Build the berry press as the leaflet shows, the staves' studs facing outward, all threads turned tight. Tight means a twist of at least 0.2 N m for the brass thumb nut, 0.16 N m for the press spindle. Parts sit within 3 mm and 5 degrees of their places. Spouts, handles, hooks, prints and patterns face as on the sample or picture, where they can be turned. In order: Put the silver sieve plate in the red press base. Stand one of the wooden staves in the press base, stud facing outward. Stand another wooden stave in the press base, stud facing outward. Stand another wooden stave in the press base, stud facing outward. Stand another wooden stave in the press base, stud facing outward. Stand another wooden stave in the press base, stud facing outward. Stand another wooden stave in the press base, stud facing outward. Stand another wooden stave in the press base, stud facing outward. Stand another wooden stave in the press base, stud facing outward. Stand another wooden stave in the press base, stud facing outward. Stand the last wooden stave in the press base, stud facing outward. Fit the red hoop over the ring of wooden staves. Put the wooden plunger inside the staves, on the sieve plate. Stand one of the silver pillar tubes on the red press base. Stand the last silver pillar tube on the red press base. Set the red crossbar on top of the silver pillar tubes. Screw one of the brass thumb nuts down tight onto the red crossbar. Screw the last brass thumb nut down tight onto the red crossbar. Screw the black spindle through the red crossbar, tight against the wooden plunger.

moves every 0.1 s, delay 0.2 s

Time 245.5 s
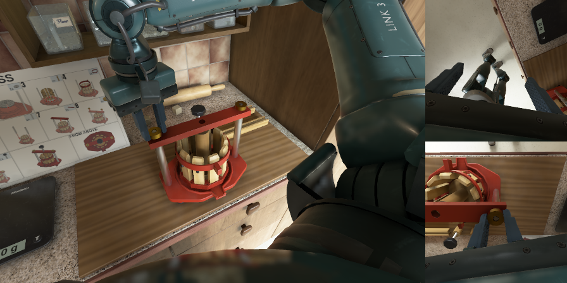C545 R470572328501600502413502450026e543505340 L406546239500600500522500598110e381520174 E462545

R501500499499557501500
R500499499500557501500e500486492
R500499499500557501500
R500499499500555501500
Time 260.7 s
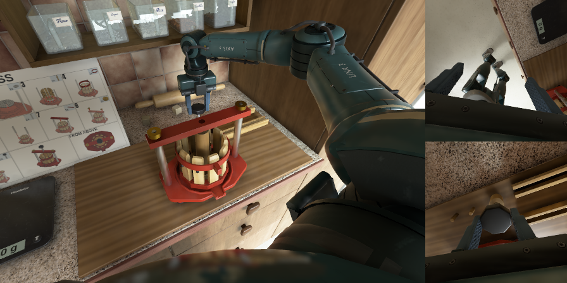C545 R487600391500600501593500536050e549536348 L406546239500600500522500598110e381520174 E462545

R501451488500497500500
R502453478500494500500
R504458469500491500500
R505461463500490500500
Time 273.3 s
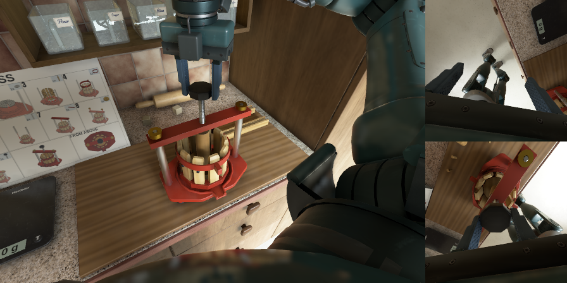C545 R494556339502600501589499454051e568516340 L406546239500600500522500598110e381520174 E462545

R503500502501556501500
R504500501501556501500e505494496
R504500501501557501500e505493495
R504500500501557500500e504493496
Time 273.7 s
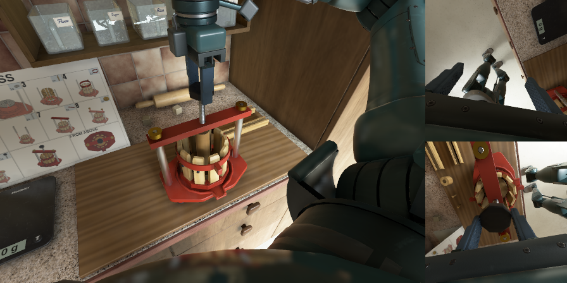C545 R493556340501600501527500404051e568514339 L406546239500600500522500598110e381520174 E462545

R504500500500557500500e503494496
R504500499500556500500e502493496
R504500498500556499500e502493496
R504500498499556499500e501492496
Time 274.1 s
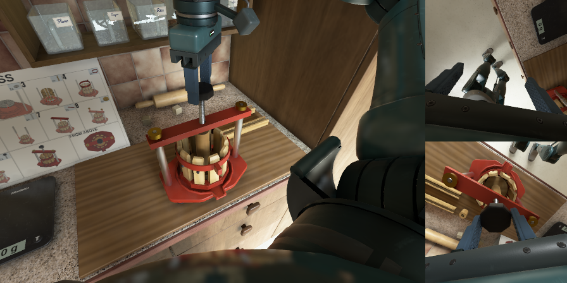C545 R493556340500600501448501415051e569511337 L406546239500600500522500598110e381520174 E462545

R503500498499556500500
R503500497499556500500
R502500497499557500500
R502500497498557501500e501492495
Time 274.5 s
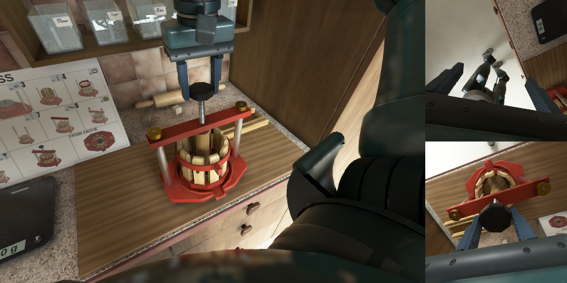C545 R494556340501600503402501479051e569508336 L406546239500600500522500598110e381520174 E462545

R501500496498556501500
R501500497499556501500
R500500497499556501500
R500500497499555501500e501491494
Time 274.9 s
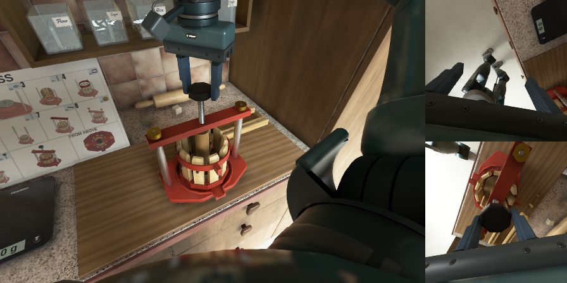C545 R494556340502600502418500557051e569505334 L406546239500600500522500598110e381520174 E462545

R499500497499549502500
R499500498499539501500
R499500498500522501500
R499500498500508501500
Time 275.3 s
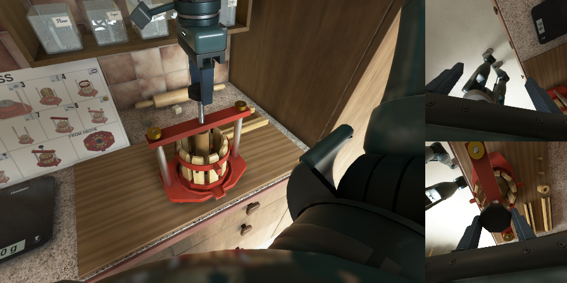C545 R494556340502600501474499597051e569502332 L406546239500600500522500598110e381520174 E462545

hold
hold
R498500499500499500513
hold
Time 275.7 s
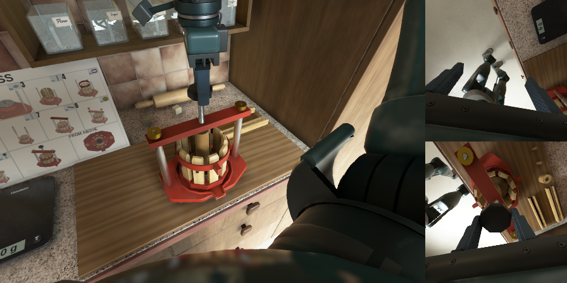C545 R494556340501600502482499598051e569501332 L406545239500600500522500598110e381520174 E462545

hold
R500500499
hold
R500500500500499501500
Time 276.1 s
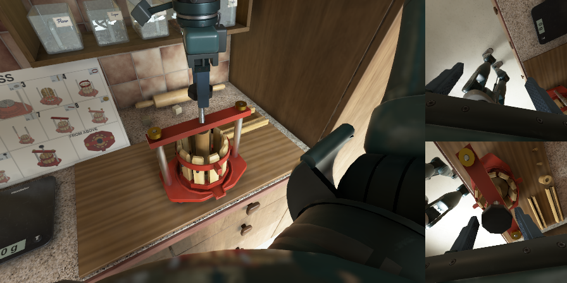C545 R494556340501600502481499598064e569501332 L406546239500600500522500598110e381520174 E462545

R500500500500495500500
R500500500500483500500
R500500500500470500500
R500500500500457500500e500505503
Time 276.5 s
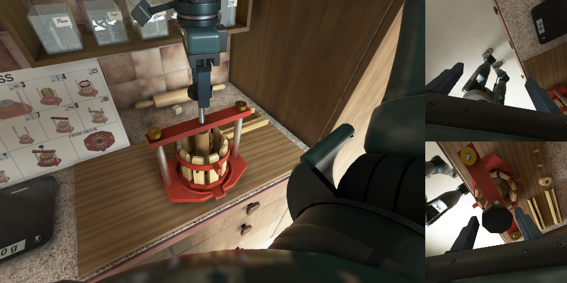C545 R494556340501600502471499596064e569502332 L406546239500600500522500598110e381520174 E462545

R500500500500449499500
R500500500501445499500
R500500501501444500500
R501500501500444500500e501507504
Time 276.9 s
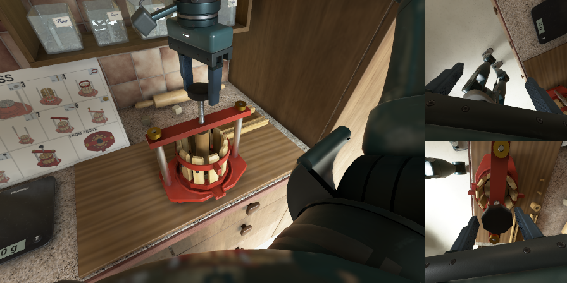C545 R494556340501600501416500555064e569505334 L406546239500600500522500598110e381520174 E462545

R501500500500444499500
R500500500501444499500
R500500500501443500500
R500500500500443500500e499507503
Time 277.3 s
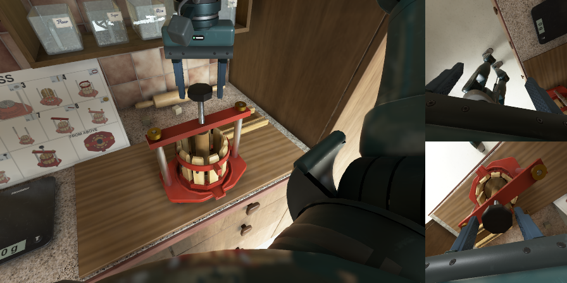C545 R494557340501600502403502477064e569509336 L406546239500600500522500598110e381520174 E462545

R500500500500444499500
R500500500500444499500
R500500500500444500500e500505502
R500500500500444500500
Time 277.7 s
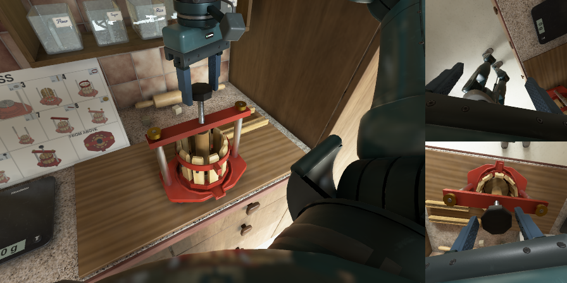C545 R494556340501600501451502413064e568512338 L406546239500600500522500598110e381520174 E462545

R500500500501443500500
R500500500501443500500
R500500500500444499500e500504502
R501500500500444499500
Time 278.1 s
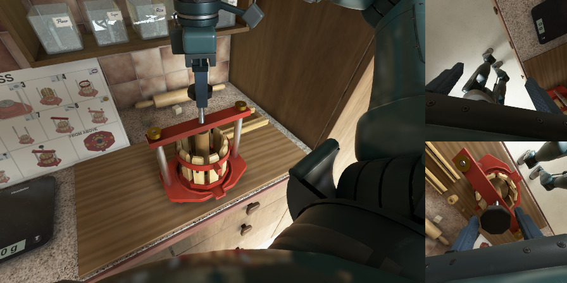C545 R494556340501600502530501404064e568514339 L406546239500600500522500598110e381520174 E462545

R500500500500444499500
R500500500500444500500e499505502
R500500500500444500500
R500500500501443500500
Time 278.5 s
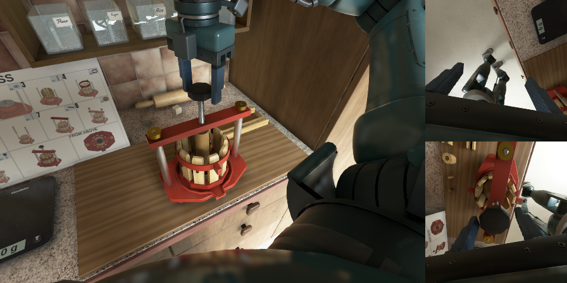C545 R494556340501600501590500456064e568516340 L406546239500600500522500598110e381520174 E462545

R500500500501443499500e498504502
R500500500500444499500
R500500500500444499500
R500501501500444499500e499504502
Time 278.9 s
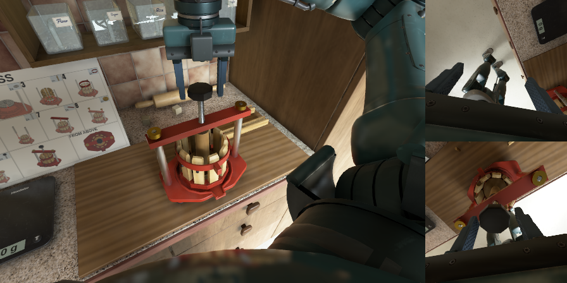C545 R494556340501600501594499535064e567518341 L406546239500600500522500598110e381520174 E462545

R501500500500445499500
R500500500500452500500
R500500500500461500500
R500500500500477500500
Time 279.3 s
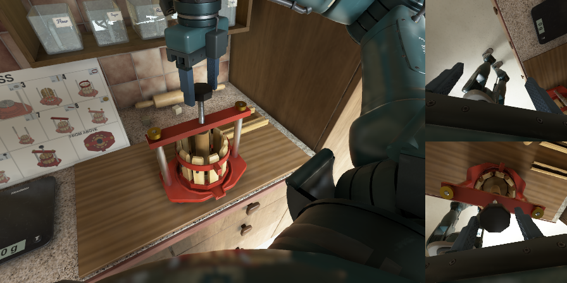C545 R494556340501600501543498590064e567521342 L406546239500600500522500598110e381520174 E462545

hold
hold
R500500500500500500497
hold
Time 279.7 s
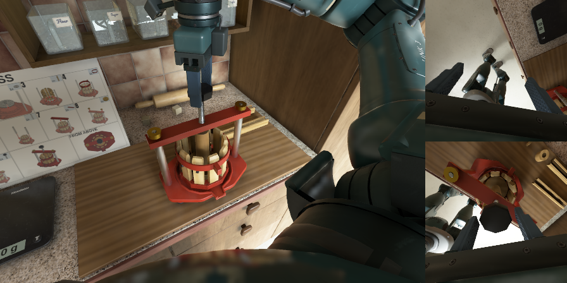C545 R494556340501600501523499597064e567521342 L406546239500600500522500598110e381520174 E462545

R500500500500500500497
R500500500500501500497
R500500500500501500497
R500500500500500500497
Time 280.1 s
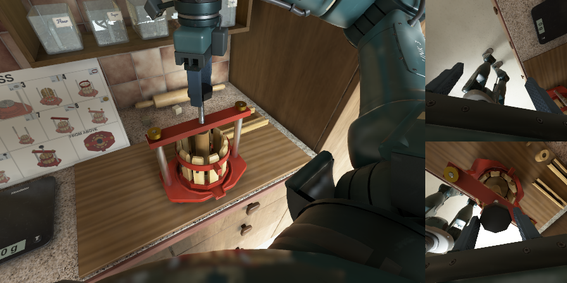C545 R494556340501600501524499597058e567521342 L406546239500600500522500598110e381520174 E462545

R500500500500500500497
R500500500500500500497
R500500500500500500497
R500500500500500500497
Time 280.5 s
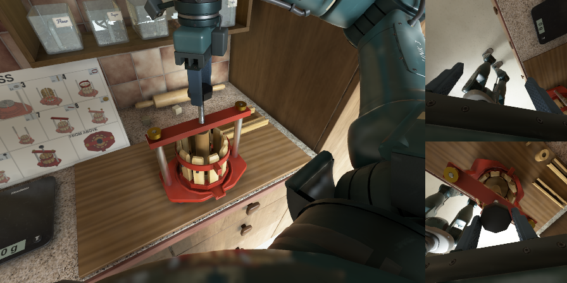C545 R494556340501600501524499597051e567521342 L406546239500600500522500598110e381520174 E462545

hold
R500500500500500500497
R500500500500502500500
R500500500500514500500
R500500500500529500500e501495498
R500500500500543500500
R500500501500552500500
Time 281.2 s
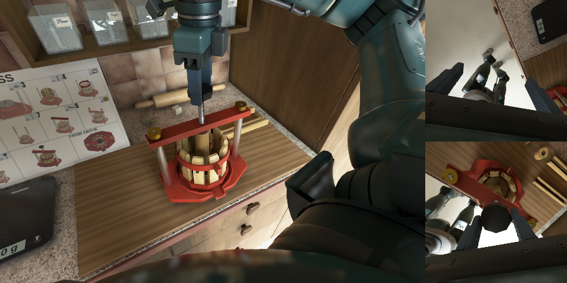C545 R494556340501600501537499593051e567521342 L406546239500600500522500598110e381520174 E462545

R500500501500556501500e502495498
R500500501500557501500
R501500502500556501500
R501500502500556501500e503494497
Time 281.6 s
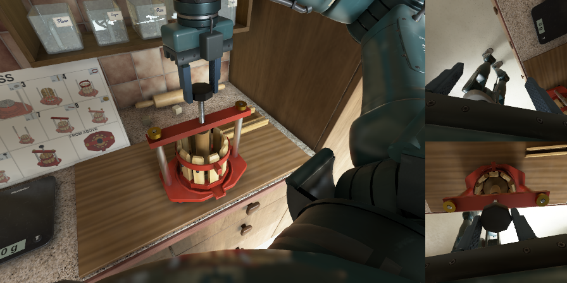C545 R494556340501600501590498543051e567519341 L406546239500600500522500598110e381520174 E462545

R501500502500557501500
R502500502500557501500
R502500502500557501500e504495497
R503500502501557501500
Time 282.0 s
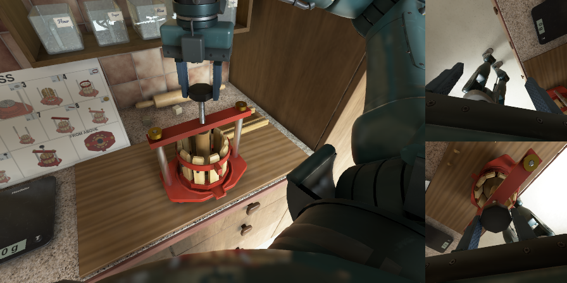C545 R494557339502600501593499465051e568517340 L406546239500600500522500598110e381520174 E462545

R503500501501557501500
R503500501501557501500e504494496
R504500501500556500500
R504500500500556500500
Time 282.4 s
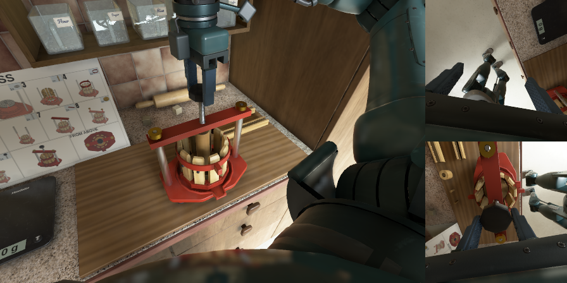C545 R493557340501600501538500407051e568514339 L406546239500600500522500598110e381520174 E462545

R504500500500557500500e502493496
R504500499500557500500e502492496
R504500498499556499500e501492496
R504500498499556499500e501493496
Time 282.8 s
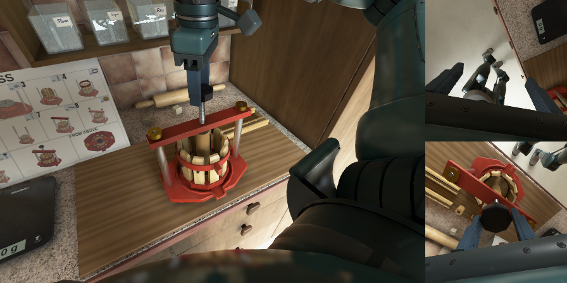C545 R493557340500600502458502409051e569511337 L406546239500600500522500598110e381520174 E462545

R503500498499556500500e501493496
R503500497499557500500
R502500497498556501500
R502500497498556501500
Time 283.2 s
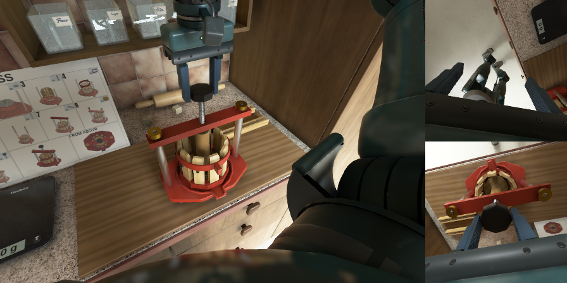C545 R494557340501600503405502468051e569508336 L406546239500600500522500598110e381520174 E462545

R501500497499556501500e502492495
R501500497499556501500
R500500497499556501500
R500500497499555501500e501491495
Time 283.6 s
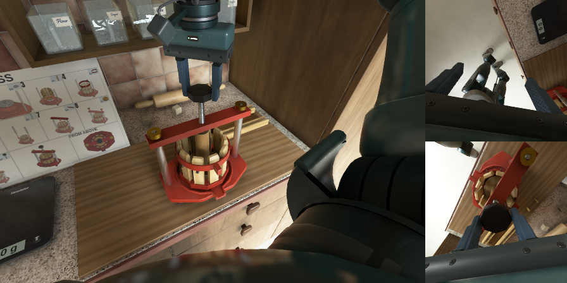C545 R494557340502600502412501547051e569505334 L406546239500600500522500598110e381520174 E462545

R499500497500549501500
R499500498500539501500
R499500498500522501500
R499500498500508501500
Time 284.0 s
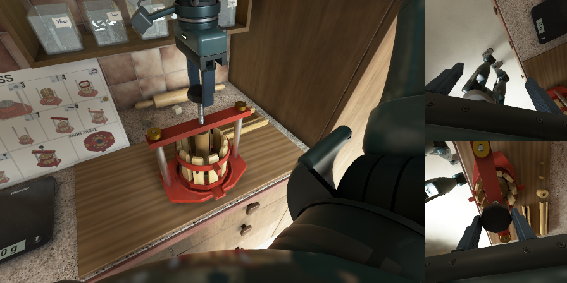C545 R494557340502600502467499594051e569502333 L406546239500600500522500598110e381520174 E462545

hold
hold
R499500499500499501513
hold
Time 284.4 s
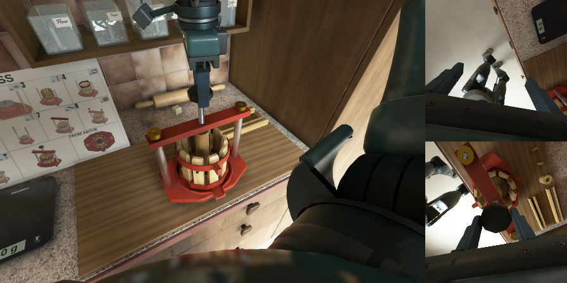C545 R494557340502600501480499598051e569502332 L406546239500600500522500598110e381520174 E462545

hold
hold
R500500500
R500500500500499500500
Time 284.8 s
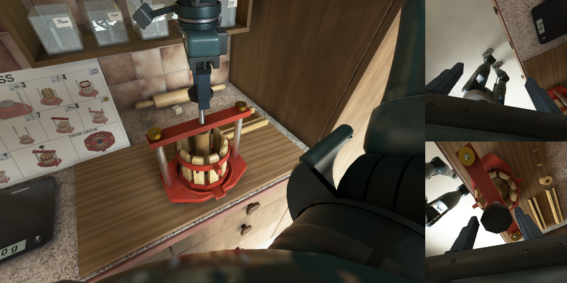C545 R494557340501600501480499598064e569502333 L406546239500600500522500598110e381520174 E462545

R500500499500495500500
R500500500500483500500
R500500500500470499500
R500500500500457499500e499504503
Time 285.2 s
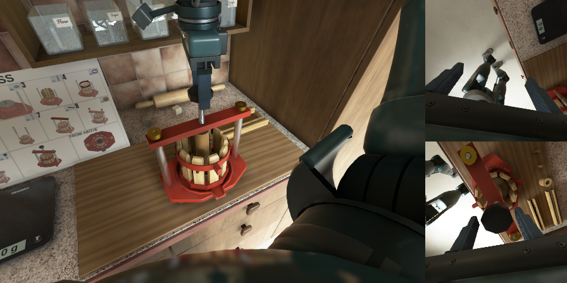C545 R494557340501600501469499595064e569503333 L406546239500600500522500598110e381520174 E462545

R500500500501449500500
R500500500501445500500
R500500500500444499500
R500500501500444499500e499506503
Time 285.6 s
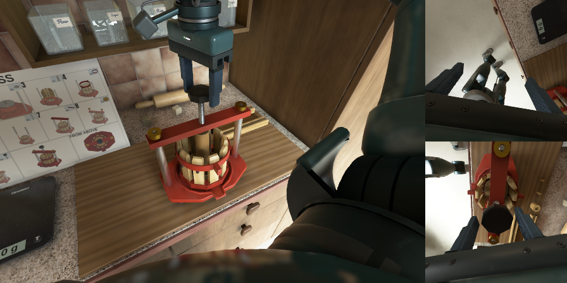C545 R494557340501600502416500554064e569506335 L406546239500600500522500598110e381520174 E462545

R500500501501444500500
R500500500501443500500
R500500500500443500500
R500500500500444499500e500505503
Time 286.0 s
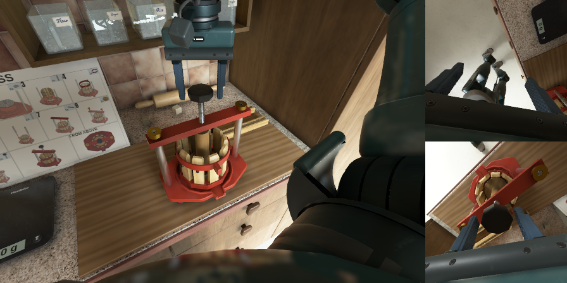C545 R494557340501600502403501475064e569509336 L406546239500600500522500598110e381520174 E462545

R500500500500444499500
R500500500501444500500
R501500500500444500500e500506502
R501500500500444500500
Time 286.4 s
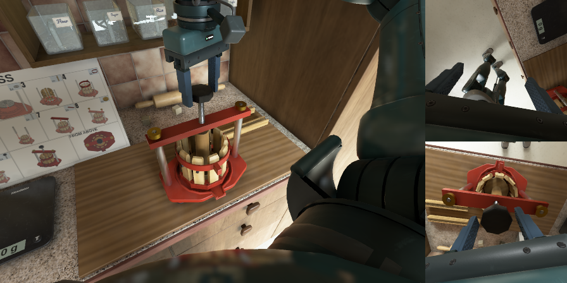C545 R494557340501600502451502413064e569512338 L406546239500600500522500598110e381520174 E462545

R500500500500444499500
R500500500501444499500
R500500500501444500500e499504502
R500500500500443500500
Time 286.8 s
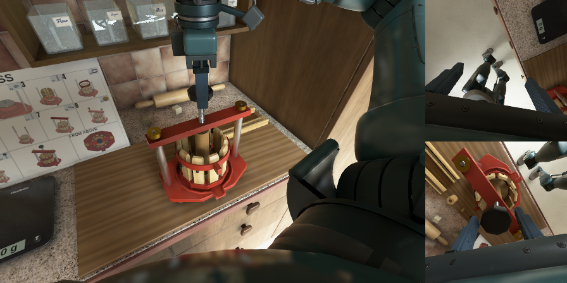C545 R494557340501600502530501405064e568515339 L406545239500600500522500598110e381520174 E462545

R500500500500443499500
R500500500500444499500e499504502
R500500500500444500500
R500500500500444500500
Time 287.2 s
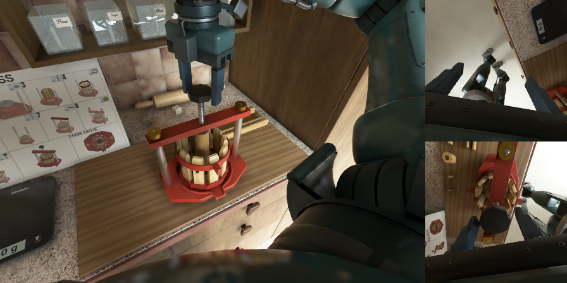C545 R494557340501600501590500457064e568517340 L406546239500600500522500598110e381520174 E462545

R500501500501444499500
R500500500501444499500e499502501
R500500500500444499500
R500500500500443499500
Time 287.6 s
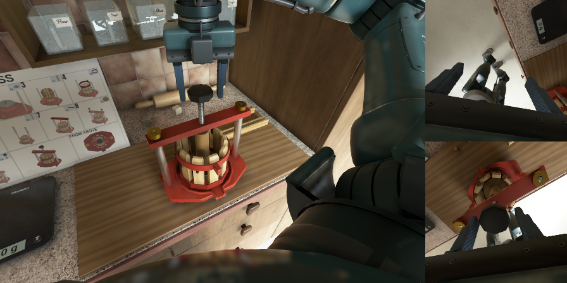C545 R494557340501600502593498536064e568519341 L406546239500600500522500598110e381520174 E462545

R500500500500445500500
R500500500500451500500e500503501
R500500500500461500500
R500500500500478499500
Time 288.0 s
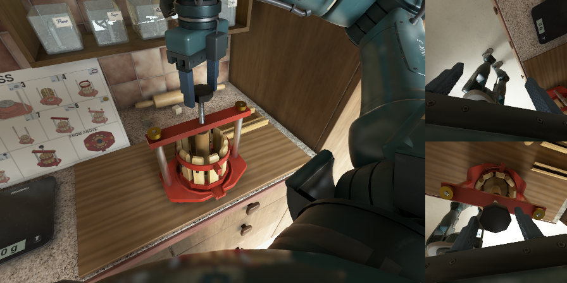C545 R494557340501600501542499591064e567521342 L406546239500600500522500598110e381520174 E462545

R500500500500492500500
hold
R500500500500500500497
hold
